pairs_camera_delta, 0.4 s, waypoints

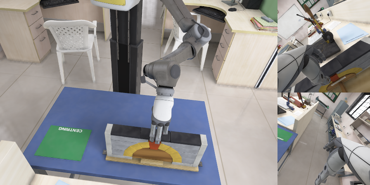R -659 -441 923, -4 75 66, -39 60 -70, 104, tips 9 -10 133, 25 112 135, 7 113 135, -11 113 131. L 64 148 753, -4 76 64, 12 -63 76, 58, tips 12 -13 134, 26 -88 135, 7 -88 136, -11 -44 71. Base. Camera 799, 4 -75 -66

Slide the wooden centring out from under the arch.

R: position x=+0 y=+0 z=+0 | L: position x=+5 y=-63 z=-41 rotation rx=+0.8 ry=-16.6 rz=-5.9 grip=+1 thumb thumb_x=+0 thumb_y=+0 thumb_z=+0 index index_x=+0 index_y=+0 index_z=+0 middle middle_x=+0 middle_y=+0 middle_z=+0 ring ring_x=+0 ring_y=+0 ring_z=-1 | base forward=+0 left=+0 turn_left=+0.0
